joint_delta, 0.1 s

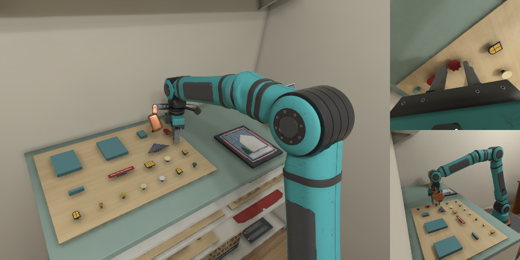R joints 27 17 94 0 69 -72, 724 -343 813, 0 0 -100, -71 71 0, 40. Camera 247 365 1417, 40 -73 -55, -85 -52 8

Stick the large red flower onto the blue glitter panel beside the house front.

R500500500500500500486
